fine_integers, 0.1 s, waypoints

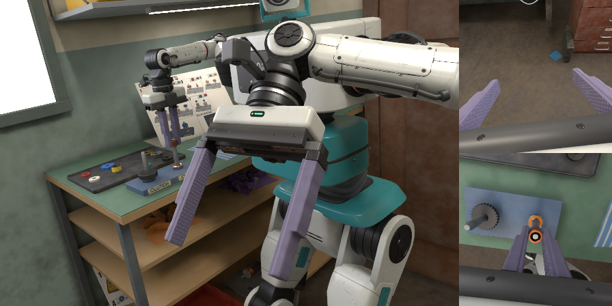R 185 -430 113, 1 0 -100, -99 -10 0, 23. L 511 319 210, 69 20 -69, 29 -96 0, 128. Base. Camera 687 615 429, -53 -78 -31, -79 59 -14
18515,-43009,11251,-23325,21003,-67,2316,51065,31898,21039,-27646,-4073,-11755,12800,0,0,0

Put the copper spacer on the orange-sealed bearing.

18525,-43105,10751,-23405,20991,1,1831,51061,31964,21044,-27674,-4087,-11803,12800,1,-3,0
